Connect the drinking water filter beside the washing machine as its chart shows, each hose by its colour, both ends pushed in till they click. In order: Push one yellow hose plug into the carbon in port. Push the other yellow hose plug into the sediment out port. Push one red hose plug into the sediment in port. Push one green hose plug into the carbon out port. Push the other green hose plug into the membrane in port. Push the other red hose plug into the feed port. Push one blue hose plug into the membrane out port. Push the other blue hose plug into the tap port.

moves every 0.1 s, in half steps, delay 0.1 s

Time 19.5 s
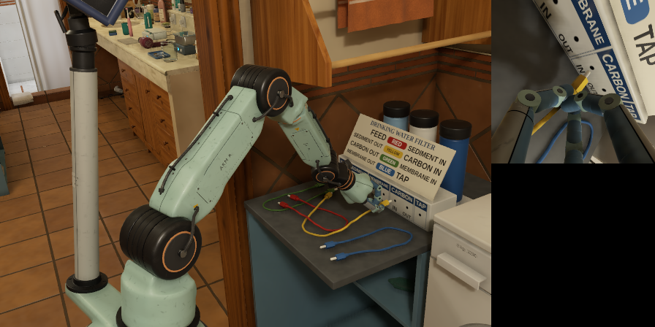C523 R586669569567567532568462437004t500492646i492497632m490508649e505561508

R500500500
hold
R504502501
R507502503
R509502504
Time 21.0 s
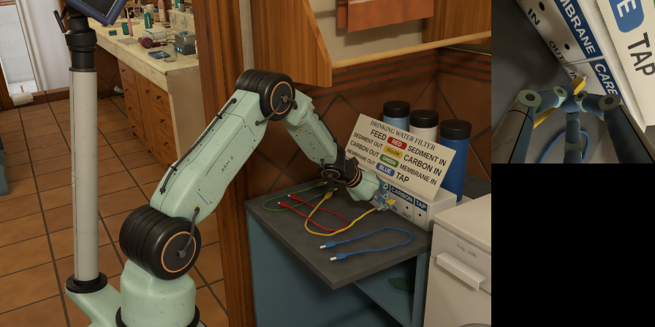C523 R591669572566568531568464436004t500492645i492497631m488506649e507564509

Rt500499502
Rt500499503
Rt500501502
R506502502t500503501
Rt500504499
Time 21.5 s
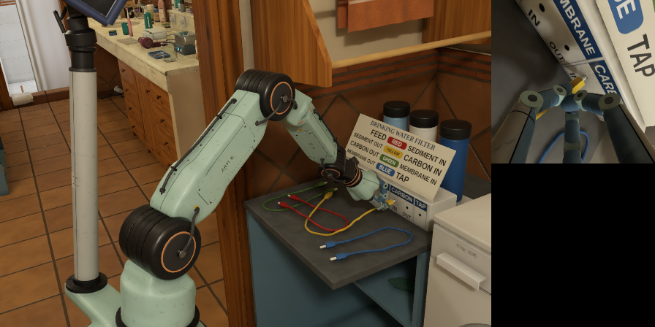C523 R591668572566568531568464436004t500490649i492496632m489504648e507564509

Rt500499499m501501498
Rt500495499m501503497
Rt500492499m500505498
Rt500491500m501505497
Rt500495501m501501499
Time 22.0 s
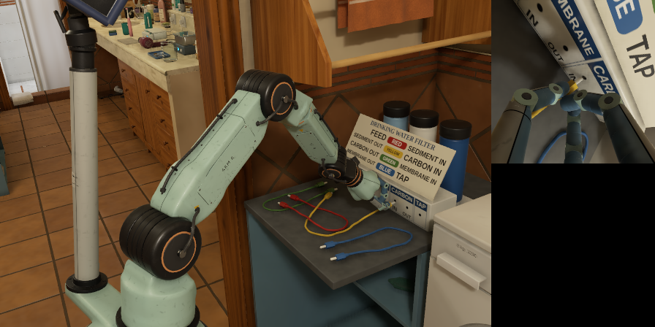C523 R592669572566568531568463436009t500485648i493496632m490508646e507564509

Rt500502500m500498501
Rt500506499m500497502
R500500500
Rt500503499
Rt500502499m500499500
